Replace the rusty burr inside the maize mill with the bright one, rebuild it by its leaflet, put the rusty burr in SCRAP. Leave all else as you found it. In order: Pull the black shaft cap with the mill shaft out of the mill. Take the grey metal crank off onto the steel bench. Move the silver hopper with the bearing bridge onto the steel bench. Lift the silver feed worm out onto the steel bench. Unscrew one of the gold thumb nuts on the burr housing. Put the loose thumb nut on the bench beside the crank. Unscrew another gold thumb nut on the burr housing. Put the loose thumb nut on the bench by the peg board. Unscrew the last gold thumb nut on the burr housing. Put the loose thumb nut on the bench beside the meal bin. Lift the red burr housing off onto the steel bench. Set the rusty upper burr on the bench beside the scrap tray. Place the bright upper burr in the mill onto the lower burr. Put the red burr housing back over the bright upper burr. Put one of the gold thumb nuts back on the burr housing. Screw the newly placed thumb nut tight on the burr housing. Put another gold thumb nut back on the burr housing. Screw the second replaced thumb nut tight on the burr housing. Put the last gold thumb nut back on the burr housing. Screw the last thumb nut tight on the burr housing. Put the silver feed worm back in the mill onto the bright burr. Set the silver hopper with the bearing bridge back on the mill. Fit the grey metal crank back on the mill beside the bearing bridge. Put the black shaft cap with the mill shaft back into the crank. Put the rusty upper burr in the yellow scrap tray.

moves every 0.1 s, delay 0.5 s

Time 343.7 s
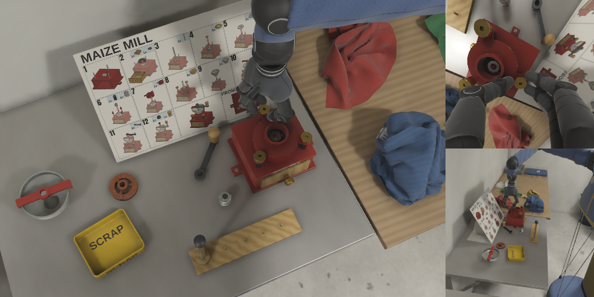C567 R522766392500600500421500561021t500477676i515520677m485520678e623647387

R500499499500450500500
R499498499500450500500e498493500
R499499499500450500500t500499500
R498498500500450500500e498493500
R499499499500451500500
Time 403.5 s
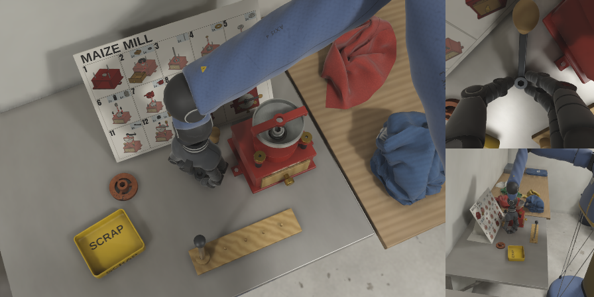C567 R483796365500600500594500465018t500479677i515519678m485520679e568648390

Rt500528486i500479491m500478491
Rt500528486m500477490
Ri500478490
Rt500528486i500477490m500476490
R500497499500499500500t500529485m500475489
R500486499t500530485i500476489
R499473499500500500500t500530484m500474489
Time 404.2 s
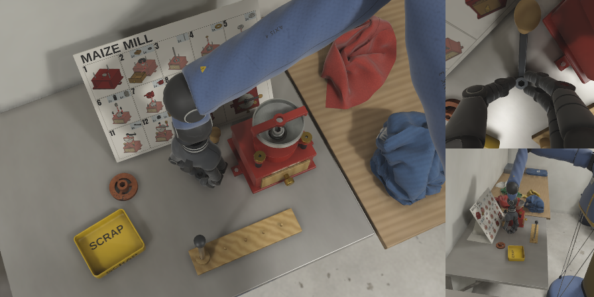C567 R483796365500600500594500465014t500482676i515518677m485519678e568648390

R499464499
R500461499
R500461498e509475498
R499461499e507475497
R499461499e506475496
R499462499e507477496
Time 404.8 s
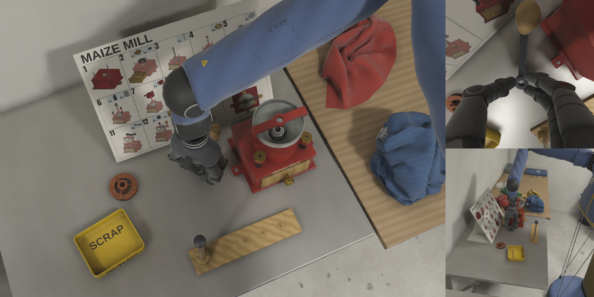C567 R483789365500600500594500465014t500482676i515517677m485519678e570644390

R499461499e509477496
R500461499e508477495
R500461499e508478495
R499461499e508479495
R500462499e507479494
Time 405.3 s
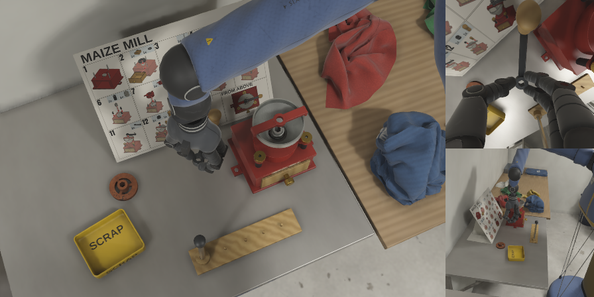C567 R483769365499600500594500465013t500482675i515517677m485519678e574631388

R502462499e509479494
R510466501500505499500e516483495
R520472505499511499500e525488496
R534482509499519498500
R546490512499524497500
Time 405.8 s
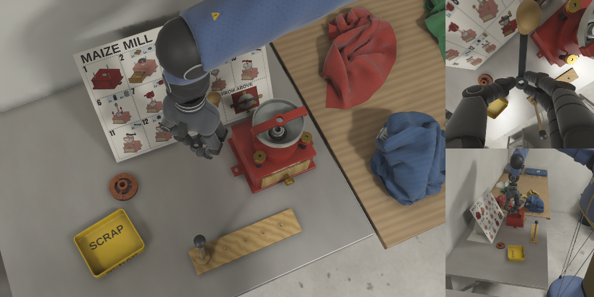C567 R484747365499600500594501465013t500482675i515517677m485519678e580616385

R552495514499527497500
R553496515499528497500e550506496
R552496514500528496500e547504494
R550497513500527496500e545506493
R540501510500522496500
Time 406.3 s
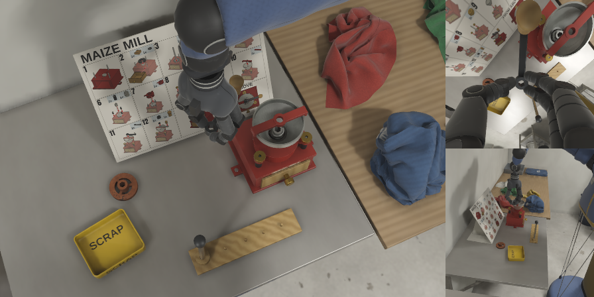C567 R495736368501600499585499447013t500482675i515517677m485519678e591610383

R527506507500515497500t500529485i500475488
R514515503500508498500
R504519500
R500513499501500499500
hold
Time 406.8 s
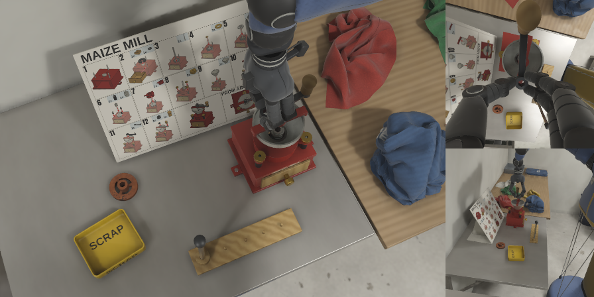C567 R524735376504600496546494412013t500482675i515517677m485519678e622614380

R500498498
R500498498
hold
R499498499500500499500
hold
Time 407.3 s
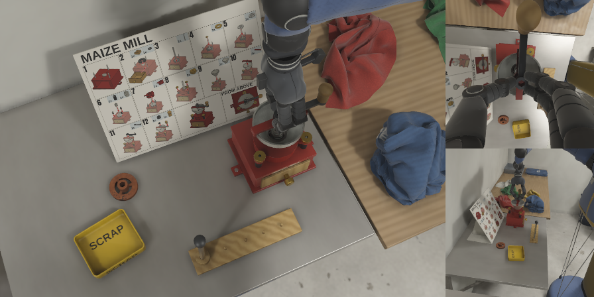C567 R528742378505600495540494408013t500482675i515517677m485519678e624619381

hold
hold
hold
hold
R500499499
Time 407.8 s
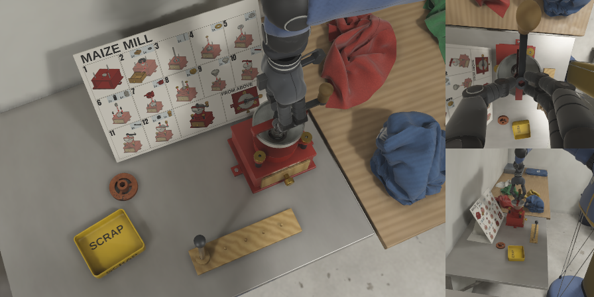C567 R528742378506600495540494408013t500482675i515517677m485519678e624619381

R500499500499500500500
R501499500
R501500499
R500502498
R499503498
R499503498
R500503499
